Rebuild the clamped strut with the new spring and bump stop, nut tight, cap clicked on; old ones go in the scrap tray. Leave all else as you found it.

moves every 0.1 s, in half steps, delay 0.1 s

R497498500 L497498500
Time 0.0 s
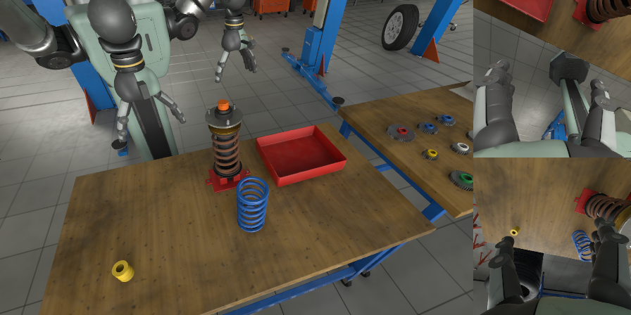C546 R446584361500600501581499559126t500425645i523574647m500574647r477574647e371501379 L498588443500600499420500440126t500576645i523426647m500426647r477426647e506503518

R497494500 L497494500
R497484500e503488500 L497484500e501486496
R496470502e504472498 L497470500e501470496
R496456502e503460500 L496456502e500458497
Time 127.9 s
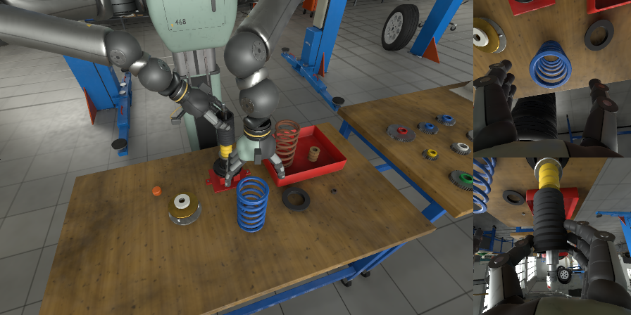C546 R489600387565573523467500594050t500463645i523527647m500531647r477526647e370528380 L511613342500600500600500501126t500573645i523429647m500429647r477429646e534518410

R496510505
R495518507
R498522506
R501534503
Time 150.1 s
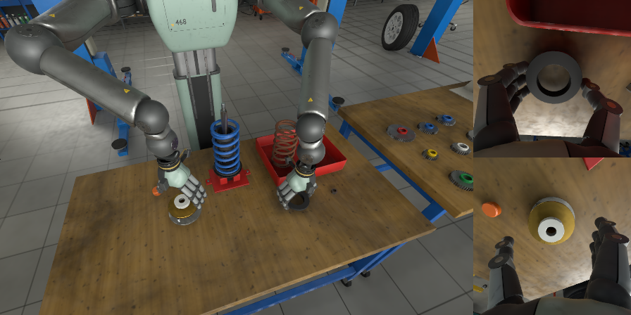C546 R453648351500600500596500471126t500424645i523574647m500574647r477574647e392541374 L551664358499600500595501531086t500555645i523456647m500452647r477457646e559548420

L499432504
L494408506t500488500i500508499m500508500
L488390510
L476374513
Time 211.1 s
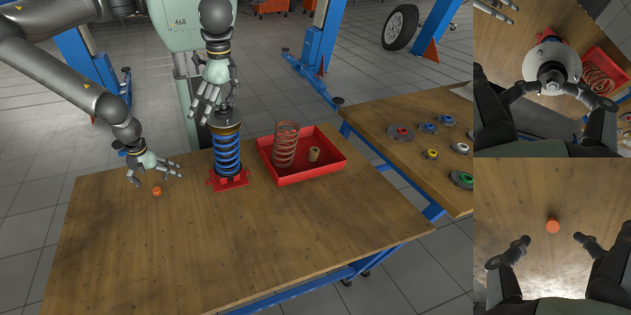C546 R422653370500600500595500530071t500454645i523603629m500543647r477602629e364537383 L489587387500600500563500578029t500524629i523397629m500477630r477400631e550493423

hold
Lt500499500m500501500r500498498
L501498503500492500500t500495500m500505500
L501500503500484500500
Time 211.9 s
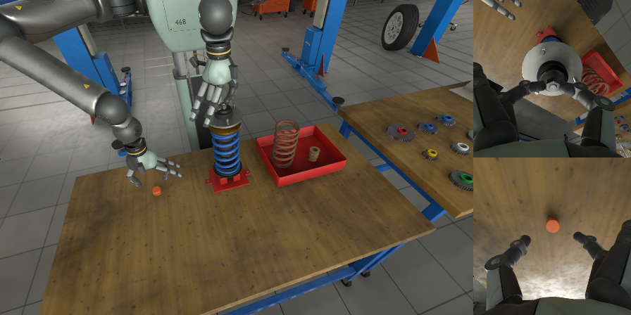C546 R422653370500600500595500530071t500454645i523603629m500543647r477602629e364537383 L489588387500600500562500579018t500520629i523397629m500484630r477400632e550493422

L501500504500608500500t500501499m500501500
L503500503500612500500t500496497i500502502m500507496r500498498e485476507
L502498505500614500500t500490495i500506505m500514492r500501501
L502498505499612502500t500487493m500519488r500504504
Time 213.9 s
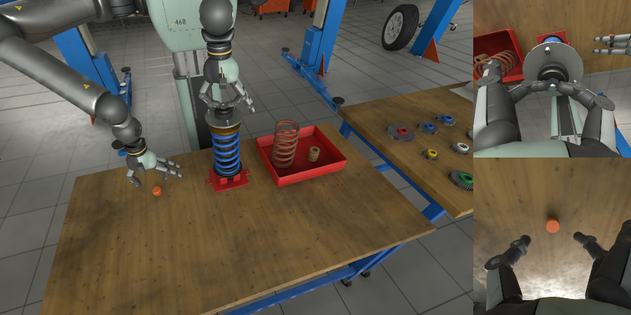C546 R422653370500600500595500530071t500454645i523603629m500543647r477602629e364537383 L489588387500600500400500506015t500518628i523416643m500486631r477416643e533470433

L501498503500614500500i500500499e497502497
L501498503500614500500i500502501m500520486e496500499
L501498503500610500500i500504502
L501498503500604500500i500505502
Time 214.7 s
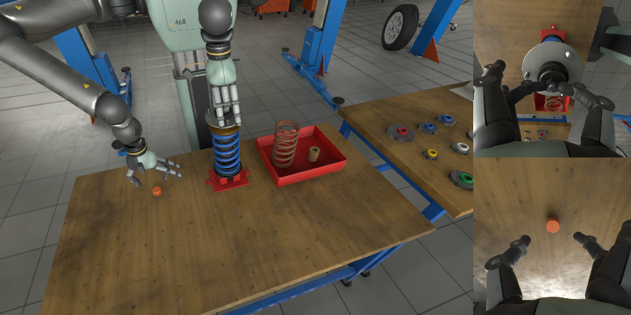C546 R422653370500600500595500530071t500454645i523603629m500543647r477602629e364537383 L489588387501600500473501596015t500518629i523421644m500486631r477416643e529468435

L503498503499496502500t500494498m500511494r500497498
L503496503500492500500t500499500m500501500r500499500
L501498503500492500500t500501500m500499500
L501498503500486500500
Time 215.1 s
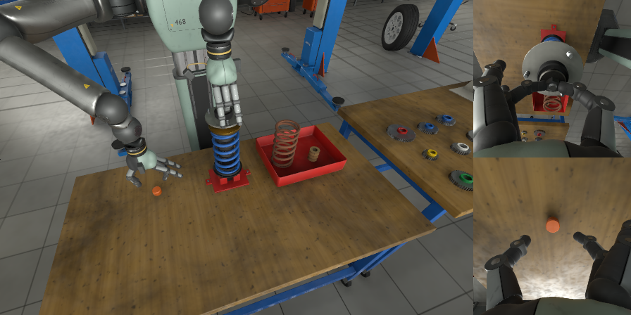C546 R422653370500600500595500530071t500454645i523603629m500543647r477602629e364537383 L489588387500600500469500595016t500519629i523421645m500485631r477417644e530468435

L501500503500448500500t500501499m500499499
L501500503500408500500t500501500i500498499m500499500
L501500503500388500500t500505500i500494497m500494500r500496497
L503498503498382499500t500507500i500486492m500492500r500489493e524522485
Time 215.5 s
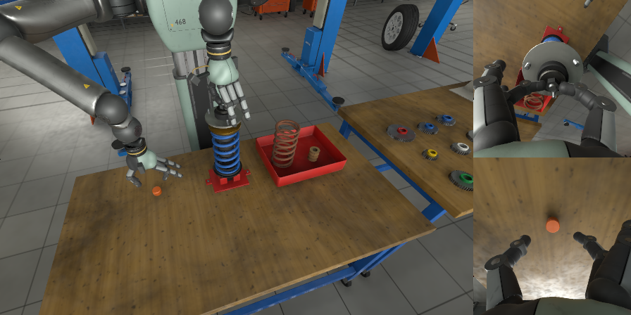C546 R422653370500600500595500530071t500454645i523603629m500543647r477602629e364537383 L489588387500600500429500571019t500520629i523421644m500483631r477416643e533470433

L501498504498382499500t500507500i500484490r500489493
L501498504500382500500t500503500i500485490m500497500r500489492
L501500504500380500500t500499500i500489492m500500499r500493494e522526487
L501498503498380499500m500501500r500496497
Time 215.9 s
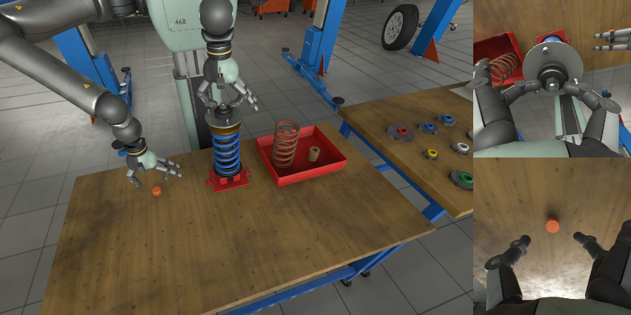C546 R422653370500600500595500530071t500454645i523603629m500543647r477602629e364537383 L489588387500600500402500480032t500526629i523401632m500477631r477404635e540476430

L501498504498382499500i500496497r500496497
L501498504500380500500
L501500503500380500500r500496496e514526486
L501500503500384500500r500496497
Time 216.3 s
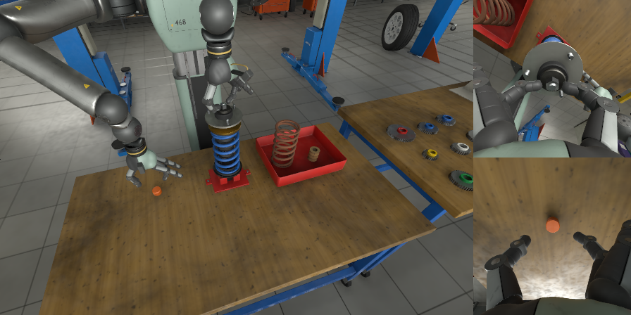C546 R422653370500600500595500530071t500454645i523603629m500543647r477602629e364537383 L489588387500600500453500412029t500524629i523397629m500477631r477400632e545482427

L499498504498382499500
L501498503499382497500
L501500503500380500500e509526486
L499500502500380500500
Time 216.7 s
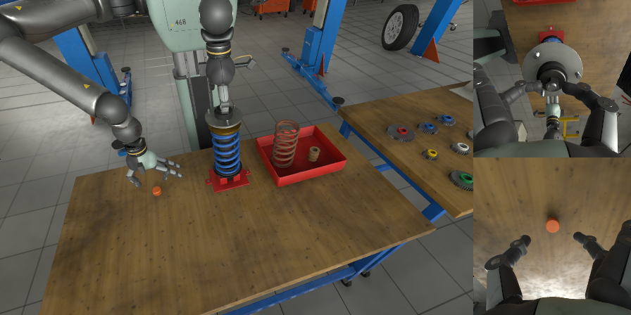C546 R422653370500600500595500530071t500454645i523603629m500543647r477602629e364537383 L489588387500600500528500404029t500524629i523397629m500477631r477398629e547486425

L499498502500382500500
L501500503500384500500e508524490
L503500503498380499500
L501498503498382499500e498502499
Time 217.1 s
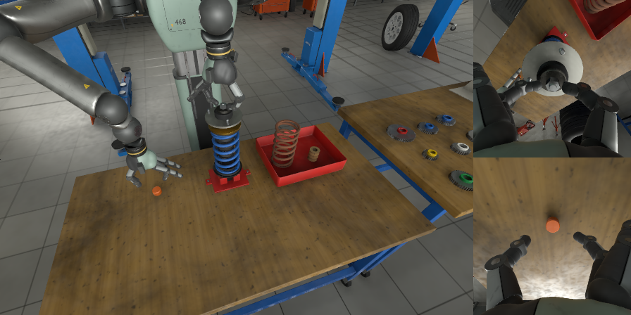C546 R422653370500600500595500530071t500454645i523603629m500543647r477602629e364537383 L489588387500600500596500471029t500524629i523397629m500477631r477398629e550492423

L501498504500382500500
L501498504500384500500e494494500
L501500503500382500500e496496499
L502498501500390500500
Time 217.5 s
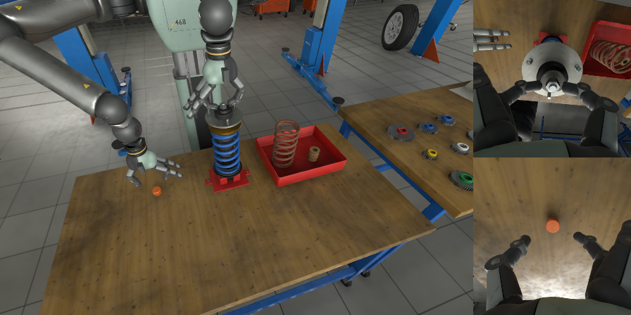C546 R422653370500600500595500530071t500454645i523603629m500543647r477602629e364537383 L489588387500600500583500556029t500524629i523397629m500477631r477398629e549491423

L501498503500432500500
L501498503500474500500
hold
hold
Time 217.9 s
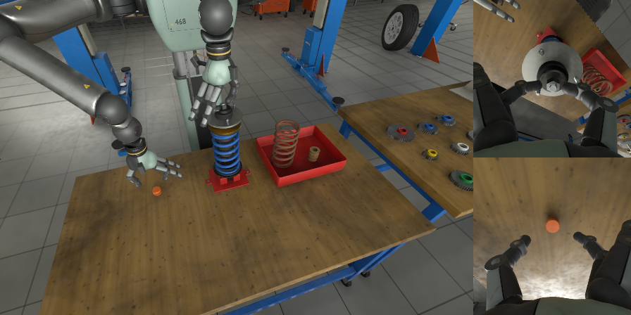C546 R422653370500600500595500530071t500454645i523603629m500543647r477602629e364537383 L489588387500600500562500578029t500524629i523397629m500477631r477398629e550493422

hold
hold
L503498503500494500500t500497500m500504500e497492503
L503498503498490499500t500495500m500505500e496488505
Lm500505500e494488504
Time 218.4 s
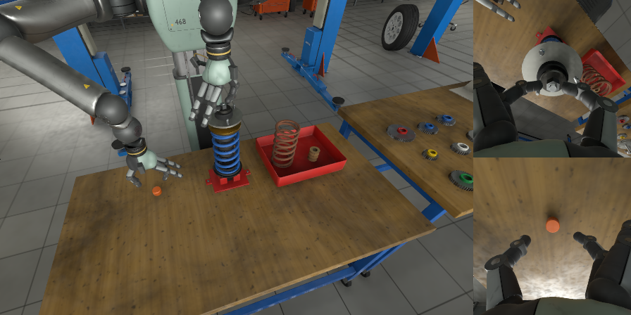C546 R422653370500600500595500530071t500454645i523603629m500543647r477602629e364537383 L489588387500600500559500580025t500522629i523397629m500480631r477398629e549492423

L501498504500508500500m500505500e494486504
L501498503502548501500t500497500m500505500e491480507
L501500503499588502500t500497500m500505500
L503500503499608502500t500501500m500501500
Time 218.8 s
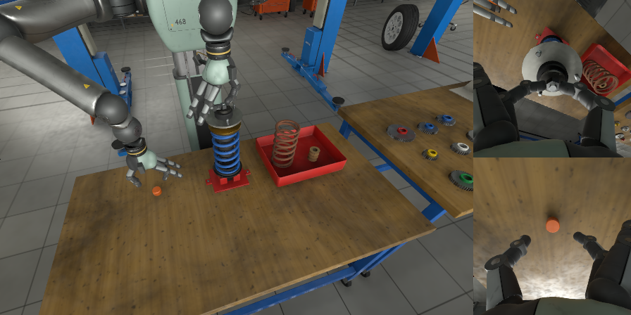C546 R422653370500600500595500530071t500454645i523603629m500543647r477602629e364537383 L489588387500600500576500565017t500519629i523397629m500484631r477398629e548489424

L502498505500612500500t500491494i500502501m500516490r500503502
L501500504500614500500t500481486i500504504m500530475r500506505
L503500503500614500500t500475480i500506505m500537462r500506505
L503498503500614500500t500476482i500506505m500537464r500506505
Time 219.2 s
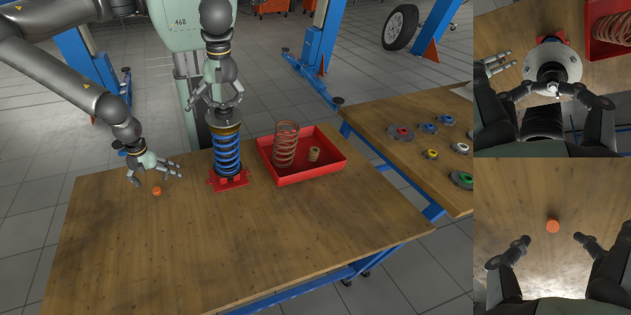C546 R422653370500600500595500530071t500454645i523603629m500543647r477602629e364537383 L489588387500600500599500487015t500518628i523400632m500486630r477402632e546485425

L501498503500610500500t500474481i500506505m500539462r500506505e482478508
L501498503502612501500i500506505r500507505
L503500503502612501500i500507505r500507504
L503500503500610500500t500475480i500505503m500538461r500506504e480476510
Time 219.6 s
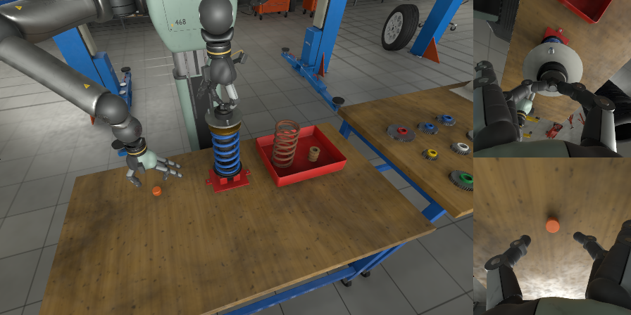C546 R422653370500600500595500530071t500454645i523603629m500543647r477602629e364537383 L489588387500600500557500418014t500517629i523407637m500486631r477409638e543481428

L501500503500612500500i500503502r500506504
L501500503500612500500t500475480i500503502r500507504
L501500503499614502500i500504502r500503502e477478511
L501500503499612502500i500502501r500501500
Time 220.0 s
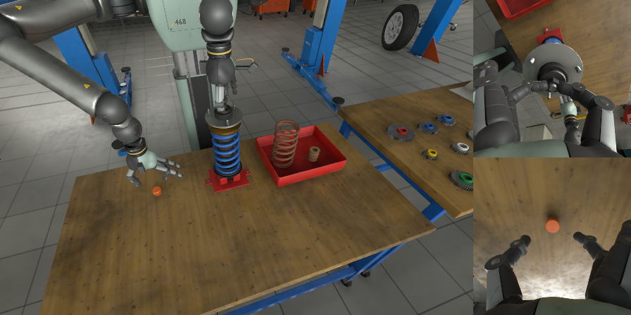C546 R422653370500600500595500530071t500454645i523603629m500543647r477602629e364537383 L490588387500600500468500405013t500517628i523413641m500486631r477417643e538474431

L501500503500612500500i500502501r500501500
L501500503500612500500i500503501r500501500
L501498503500612500500r500503501
L501498503500614500500i500503502r500503501e489496502
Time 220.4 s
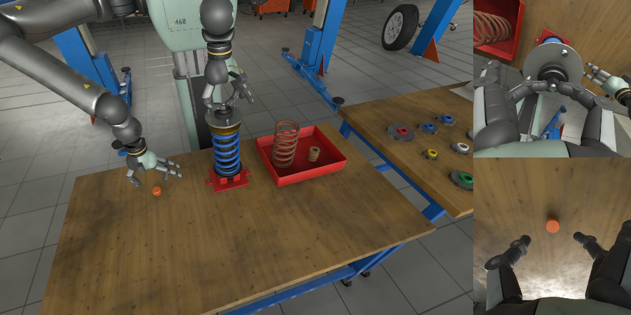C546 R422653370500600500595500530071t500454645i523603629m500543647r477602629e364537383 L490588387500600500408500461013t500517628i523417643m500486631r477419644e533470433

L501498503502612501500i500504502r500503501e496502499
L501498503502610501500e504506495
L501498504499612502500i500501500r500501501
L501498504499612502500i500501500e501502498
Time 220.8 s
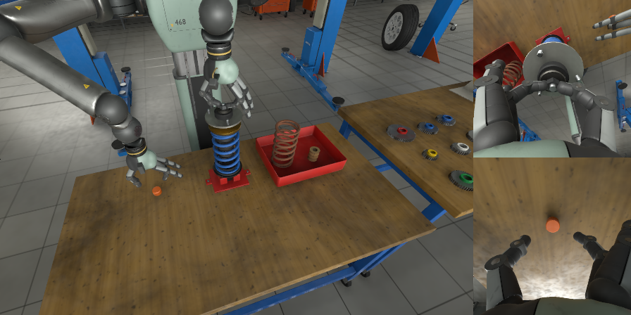C546 R422653370500600500595500530071t500454645i523603629m500543647r477602629e364537383 L489588387500600500409500541013t500517629i523421645m500486631r477421645e533470433

L501498504500606500500
L501500503500570500500
Li500501500m500539459
hold
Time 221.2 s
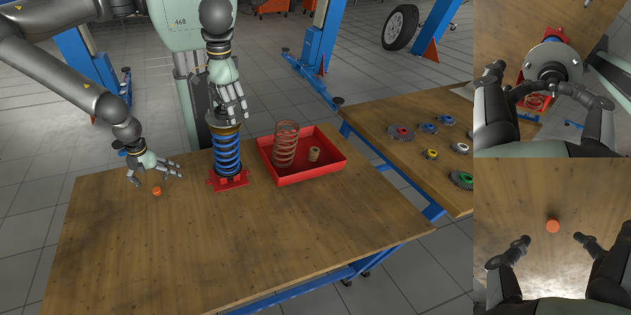C546 R422653370500600500595500530071t500454645i523603629m500543647r477602629e364537383 L489588387500600500440500580015t500517629i523422645m500485632r477422645e532469434

hold
R504510501t500503500m500497500 L503502503500504500500t500485490m500526482
R504526501t500505500m500495500 Lt500499500m500501500
R504544501 L502500505t500501500
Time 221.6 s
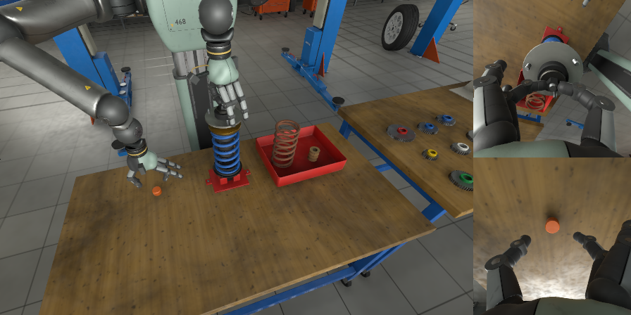C546 R423654370500600500595500530069t500455645i523603629m500542647r477602629e364537382 L489588387500600500440500580015t500518630i523422645m500485632r477422645e532469434

R504556501t500505500m500495500 Lm500499500
R504548501t500505500m500495500 Lt500501500
R501532503t500505500m500495500 Lt500501500m500500499
R499514502t500505500m500495500 Lt500505499i500498499m500496499r500498499
